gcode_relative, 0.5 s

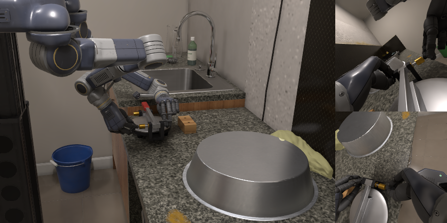R 297 106 71, 65 46 -61, 14 -86 -50, 0, tips 15 41 124, 23 49 125, 6 49 125, -10 41 59, -21 41 54. L 425 120 72, 6 -69 -72, -7 71 -70, 0, tips 15 -41 124, 23 -50 125, 6 -50 125, -10 -41 61, -22 -41 55. Base. Camera 215 -1151 617, 15 92 -36, 99 -16 1

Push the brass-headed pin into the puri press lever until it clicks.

T1 G91 G1 X14.9 Y1.4 Z0.0
T1 M100 (index) 1.1 0.5 0.1
T1 M100 (ring) -0.9 0.5 1.2
T2 G91 G1 X-5.2 Y-0.5 Z-0.4
